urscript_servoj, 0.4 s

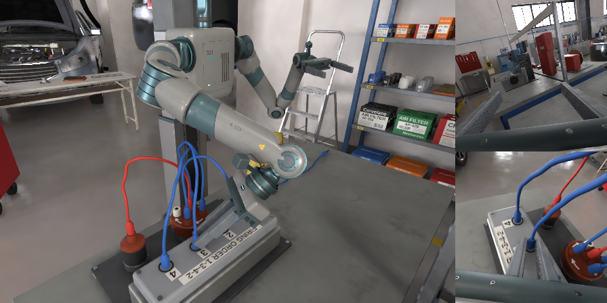R joints 90 46 -115 64 77 -108 146, 583 -610 137, -48 -54 -69, -76 65 2, 18. L joints 13 31 19 144 -119 68 -4, 553 269 379, 85 -52 -7, -52 -85 -10, 128. Torso joints 733. Base. Camera 913 -937 573, -55 71 -44, 79 62 1
servoj([1.5757, 0.7954, -2.0036, 1.1100, 1.3491, -1.8833, 2.5545]) # right
rq_move(219) # right
servoj([0.2212, 0.5455, 0.3386, 2.5167, -2.0691, 1.1799, -0.0722]) # left
rq_move(0) # left
set_torso([0.733])
set_base([0.000, 0.000, 0.0000])

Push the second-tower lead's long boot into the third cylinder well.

servoj([1.5859, 0.8082, -1.9943, 1.1324, 1.3496, -1.8723, 2.5550]) # right
rq_move(193) # right
servoj([0.2206, 0.5453, 0.3388, 2.5176, -2.0692, 1.1799, -0.0722]) # left
set_base([0.000, 0.000, 0.0002])
